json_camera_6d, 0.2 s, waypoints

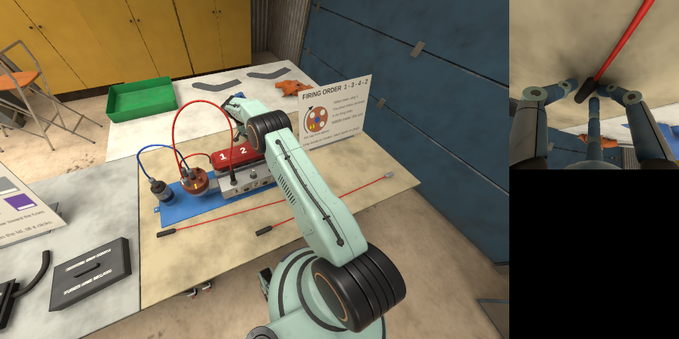R -15 -189 958, 33 32 89, -49 -74 45, 26, tips 0 -36 147, 12 7 146, -12 7 147. Base. Head -20 55. Camera 697, 0 -57 -82
{"arm": {"position": [-0.015, -0.189, 0.958], "rotation": [-0.803, 0.589, 0.090, -0.493, -0.742, 0.454], "gripper": 0.026, "thumb": [0.000, -0.036, 0.147], "index": [0.012, 0.007, 0.146], "middle": [-0.012, 0.007, 0.147]}, "base": [0.000, 0.000, 0.000], "head": [-0.348, 0.959]}

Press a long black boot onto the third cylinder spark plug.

{"arm": {"position": [-0.014, -0.185, 0.963], "rotation": [-0.803, 0.589, 0.089, -0.494, -0.742, 0.453], "gripper": 0.027, "thumb": [0.000, -0.036, 0.147], "index": [0.012, 0.007, 0.146], "middle": [-0.012, 0.008, 0.146]}, "base": [0.000, 0.000, 0.000], "head": [-0.348, 0.959]}
